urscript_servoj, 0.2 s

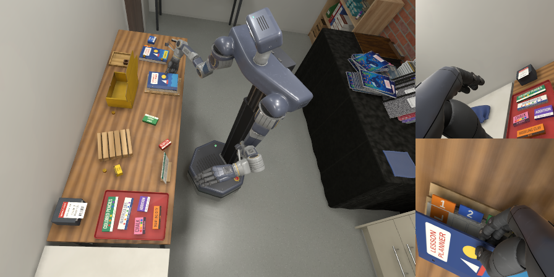R joints 98 40 -15 42 42 -95 49, 218 -624 69, 77 55 -32, -14 -34 -93, 0, tips 18 44 120, 24 57 124, 5 56 121, -10 41 66, -21 39 60. L joints 29 9 17 127 54 -85 -38, 439 298 330, 56 -14 -82, -79 20 -57, 96, tips 15 12 123, 21 -106 124, 4 -106 125, -13 -107 122, -28 -104 102. Torso joints 665. Base. Camera 754 571 1322, -37 -39 -85, -86 49 14
servoj([1.7081, 0.7040, -0.2593, 0.7336, 0.7405, -1.6595, 0.8499]) # right
rq_move(255) # right
set_thumb([0.018, 0.044, 0.120]) # right
set_index([0.024, 0.057, 0.124]) # right
set_middle([0.005, 0.056, 0.121]) # right
set_ring([-0.010, 0.041, 0.066]) # right
set_little([-0.021, 0.039, 0.060]) # right
servoj([0.5064, 0.1551, 0.2912, 2.2200, 0.9414, -1.4810, -0.6715]) # left
rq_move(0) # left
set_thumb([0.015, 0.012, 0.123]) # left
set_index([0.021, -0.106, 0.124]) # left
set_middle([0.004, -0.106, 0.125]) # left
set_ring([-0.013, -0.107, 0.122]) # left
set_little([-0.028, -0.104, 0.102]) # left
set_torso([0.665])
set_base([0.000, 0.000, 0.0000])

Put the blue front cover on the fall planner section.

servoj([1.7084, 0.7050, -0.2586, 0.7203, 0.7400, -1.6523, 0.8410]) # right
set_thumb([0.021, 0.067, 0.106]) # right
set_index([0.021, 0.045, 0.119]) # right
set_middle([0.005, 0.046, 0.116]) # right
set_base([0.000, 0.000, 0.0002])
